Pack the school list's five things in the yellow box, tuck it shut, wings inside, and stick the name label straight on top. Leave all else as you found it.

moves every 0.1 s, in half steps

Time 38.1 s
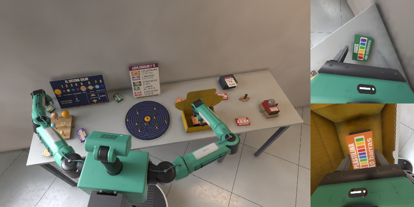C555 R580846449521598503516500401074e599765362 L258850488483598511554500584086e312775402

R500540496 L502536494
R500524498 L502520496
hold
hold
R500502500500500500515 L504506498500500498468
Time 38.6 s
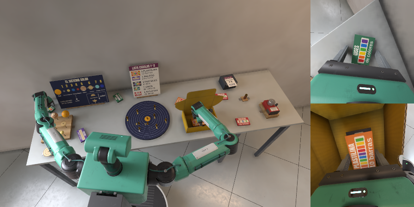C555 R580851448520598503516500401074e599767363 L257854487482598511554501584086e314778404

hold
hold
L502506498
R498492498 L500502498
R498470498 L500474498
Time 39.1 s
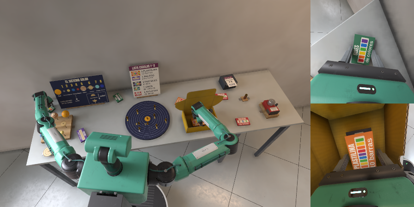C555 R580851448520598503516500401089e599767363 L258854487482598511554501584058e315779404

R500442496 L502440496502504500500
R500416492 L502404486502510500500e455428459
R502408480500502500503 L506388474500518500500e455426449
R507418460500508500500 L520386468500528500500e451432437
R509442436500516500500 L538396467500532500500e453444431
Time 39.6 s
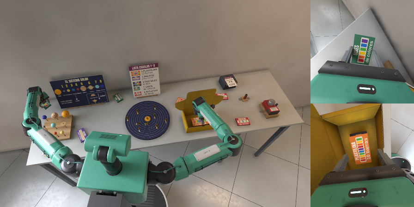C555 R581832445521598503514500401092e602761357 L259832484484598514565500576058e303762391

R511466414500524500500 L559412465500534500500
R511474404500528500500 L578422467500534500500
R514480398498530500500 L592436467500534500500
R511482402498528500500 L600450469498532500500
R509486420500522500500 L604462474498532500500e488490472
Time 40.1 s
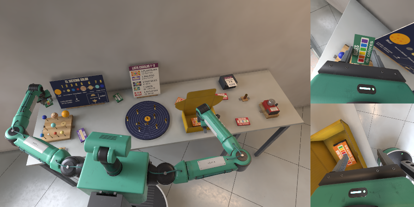C555 R583825421521598498490500401092e607763336 L280814476488598518584500554058e293756373

R507490442500516500500 L608466476498534498500
R504494468 L612472476500534498500
L612478476500532498500
L612484478498532500500
L612486478498534500500e504488506
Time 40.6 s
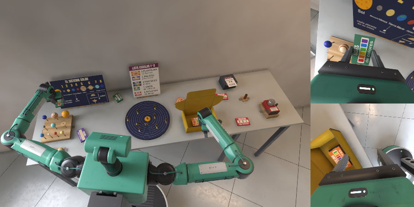C555 R584824414521598497483500401092e608765329 L308808470494598521596500527058e291756369

L614486476498534500500e506486510
R500500498500502500500 L614486476500532498500e508490516
L612490476500532498500e510486518
R500498498 L614494476500534498500
L614494476500534500500
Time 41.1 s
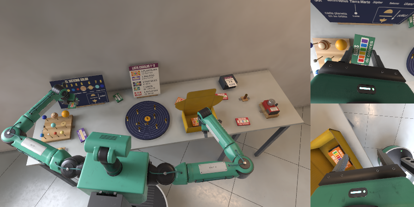C555 R584824413521598496482500402092e608765329 L338805465500598521600500497058e293752372

L612494476498532500500
L614496476498532500500
L612496478500532498500e527474542
L612498476500532498500
L612498474500532498500
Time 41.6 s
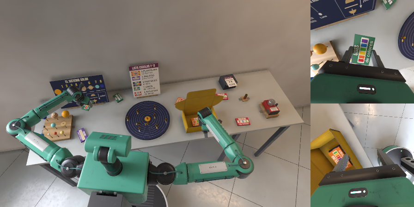C555 R584824414521598496482500402092e608765329 L367804459506598520595500468058e299747382

L612500474500534500500
L612500474500534500500e545480557
L612500474500534498500e553476559
L610500476500532498500e557478559
L610500474500532500500e561482561
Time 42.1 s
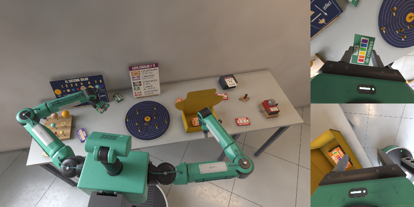C555 R584824414521598496482500402092e608765329 L396805454512598517581500442058e311742396

L610500474500532500500e567484561
L612502472500534498500e573486559
L610504472500532498500e575490557
L610502472500532498500e583494557
L608502472500532500500e585494553
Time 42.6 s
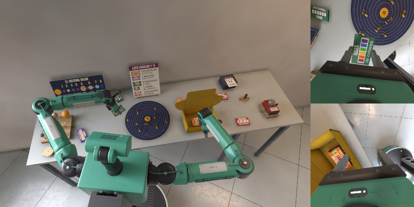C555 R585824414521598496482500402092e608765329 L426806447516598513561500421058e330738412

L608504472500532500500e587496549
L608504472500534498500e591498545
L608502472500534498500
L606502470500532498500
L606504468500532500500
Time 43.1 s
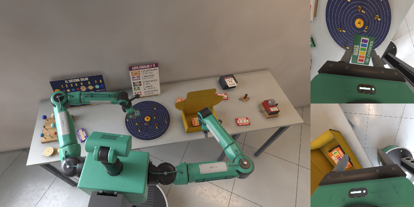C555 R585824413521598496482500402092e608765329 L455807441519598507535500406058e354738423

L606504470502532498500e602510528
L606504468502532498500e604508522
L604504468500532498500e602512516
L604504468500532500500e606518512
L600504469500530500500e602522508
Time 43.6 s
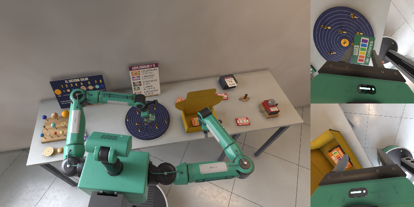C555 R585824413521598496482500402092e608765329 L483809433520598501506500400058e381740429

L586502473500526498500e584520503
L562502481500520498500e562514499
L530500488
hold
hold
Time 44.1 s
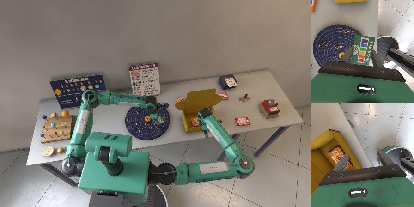C555 R585824413521598496482500402092e608765329 L498810430520598498491500400058e395743429

hold
L498498498
hold
L496498498
hold
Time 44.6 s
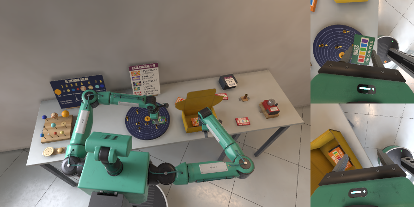C555 R585824413521598496482500402092e608765329 L498810430520598498492500400058e394743429

hold
hold
hold
B500498501
B500493502
L498498498 B500485505
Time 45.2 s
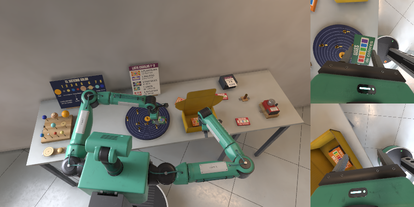C555 R585824414521598496482500402092e609765329 L498809430521598498492500400058e395743429

B500476508
B500467510
B500459512
B500453515
B500447517
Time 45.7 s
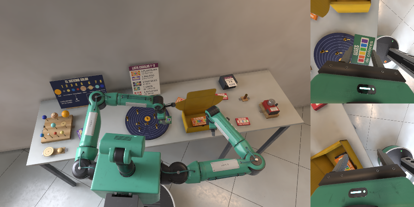C555 R599824418521598497486500401092e626765334 L511810430521598499496500400058e408743425

B501442518
B501438519
B501435521
B500433521
B501430522
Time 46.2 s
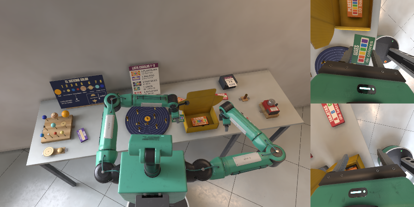C555 R623824427521598499493500400092e656765345 L535810433521598500503500400058e432743420

B501432522
B501431522
B500434521
B501437519
B501442518
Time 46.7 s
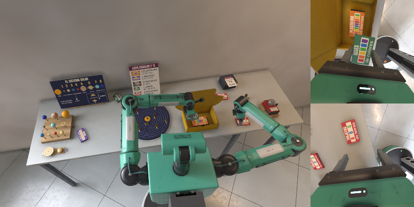C555 R649824438521598500501500400092e687765359 L560810437520598502511500401058e458743417

B500448516
B500454515
B500459513
B500468511
B500476508
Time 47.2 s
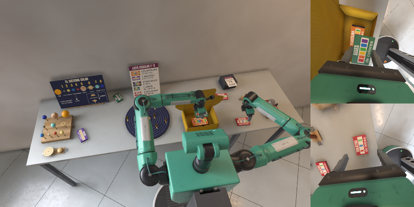C555 R665824447521598501506500400092e707765370 L576810441520598503516500401058e476743416

B500484505
B500492502
hold
hold
hold
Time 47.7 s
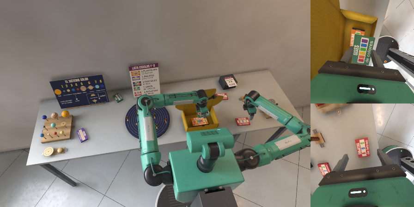C555 R667824448521598502507500400092e711765372 L579809442521598503517500401058e479743416

hold
hold
hold
hold
R498526498 L496524508
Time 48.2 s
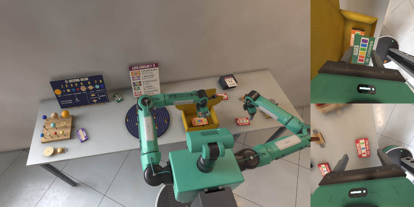C555 R668824448521598502507500400092e711765372 L579810442520598503517500401058e479743416

R498560498 L498552518
R498588498 L500580526
R496598498 L500592528e516556512
R496592498 L496600522502500498500e514556510
R498574498 L496596514e514556508
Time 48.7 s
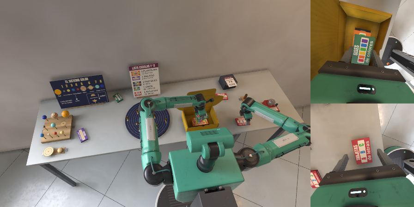C555 R667845448521598501507500400092e710767375 L579830448520598503517499401058e482755418

R498556498 L496580506e512552506
R498542496500500500470 L498560502e512538504
R498522498 L498548500
R498502498 L498540498500500500515
R498474500 L498522498
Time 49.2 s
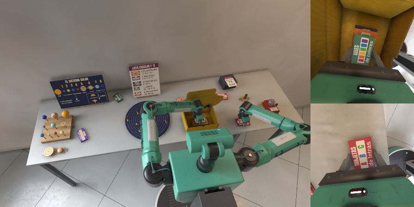C555 R667854448521598501507499400065e709768378 L578847450521598503516500401068e484765419

R492446498 L498502498
R470426498 L498470496
R442424497502498500500 L498436494
R418434499 L490408490502498500500e488448496
R406448499500498500500e473482560 L474402488502494500512e474440492
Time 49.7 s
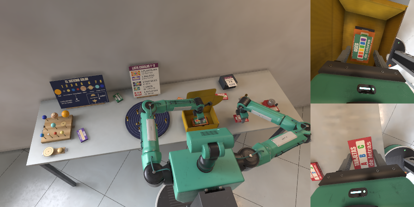C555 R657839448521598502508501400065e708766380 L578837449521598504517500401073e481759419

R400456499498496500500e465478569 L440428483500486500500e442448485
R398460498e461478571 L408462479500478500500e416462479
R396466498500496500500e455484573 L388488476498474500500e400478473
R394470498e449484575 L384498476498474500500e402486469
R396474498500498502500e443484575 L384502480500474500500e403490463
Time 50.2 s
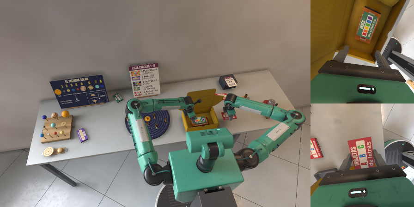C555 R631830448521598502511500401065e697761398 L556827444520598507535500406085e460749412

R396478498500496502500e437484575 L384502480500472500500e405490457
R394480498 L384500482500472500500e405492451
R392484496500496500500 L384500482500474500500e411496447
R392488498 L384500484500474500500e411500441
R394490498500498500500 L384500484498472502500e413504437
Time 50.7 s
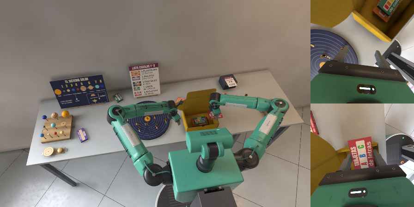C555 R603825448521598503514500401065e679757417 L526827439518598512556500417085e435747398

R394492496500498500500 L382502486498472502500e415504431
R398494494500496500500 L384502486500474500500e425506429
R416496497 L384500486500474500500e427506423
R438496497502498502500 L384498486500472500500e431508419
R468498498 L386500486500472502500e437512419
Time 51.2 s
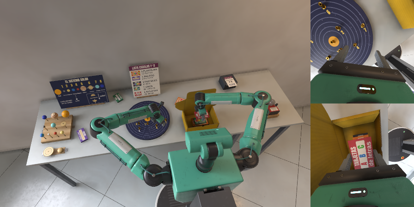C555 R580824448521598503516500401065e659756430 L495828436515598516575499434085e414748378

R492498498 L386500488500472502500e445512419
L386500490500472502500
L386500490500472500500
L384502490500472500500
L384502490500474502500e469516428
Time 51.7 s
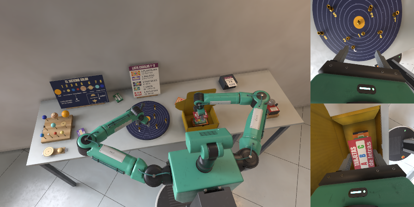C555 R578824448521598504516500401065e658756430 L466829433510598519589499455085e400753355

L384500490500474502500e473514428
L388498490500472500500e479516434
L386500488500472500500e483522438
L386500488500472502500e487518444
L386500490500472502500e489516448
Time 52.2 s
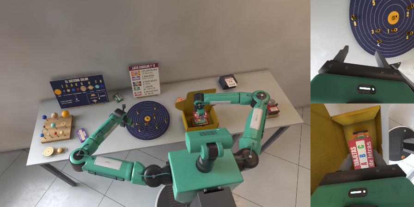C555 R578824448521598504516500401065e658756430 L435829430505598521598499478085e395758336

L384500490500472502500e493512456
L386500490500474500500
L386500488500472500500
L386498488500472502500
L388500488500472502500
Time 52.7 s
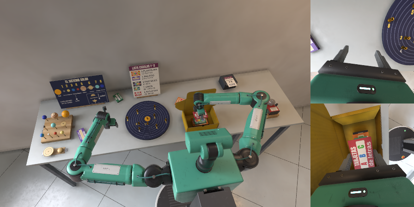C555 R578824448521598504516500401065e658756430 L405830427500598521600499503085e393762325

L386500488500472502500
L386500488500474502500
L386498488500474502500
L386500488500472500500e502494510
L388500486500472500500e502488516
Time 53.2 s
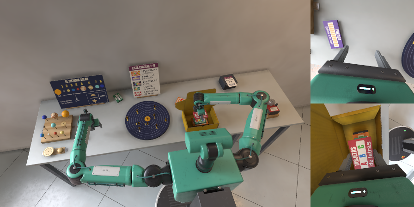C555 R578824448521598504516500401065e658756430 L374831424495598520596499527085e393763323

L388498488500472502500
L388500486500474502500
L392500486500474502500
L410500489500478502500
L434498491502484502500
